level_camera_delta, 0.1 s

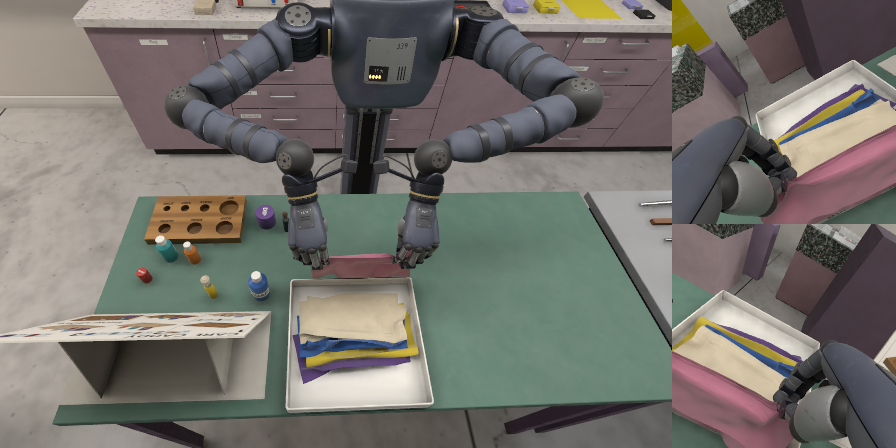R -5 665 404, 22 98 -2, 4 -3 -100, 0, tips 12 50 120, 18 57 125, 3 58 125, -12 48 120, -27 53 109. L 152 667 410, -21 98 -3, -4 2 100, 0, tips 11 -54 118, 20 -56 126, 2 -60 127, -12 -48 119, -28 -52 109. Base. Camera 826, 2 80 59, 100 -3 0

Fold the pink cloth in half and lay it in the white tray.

R490505488500499500500t508523486i502480491m501490495r500500499l500500500 L493504488499499500500t508479487i500521490m502515493r500500500l500500500 B500500500
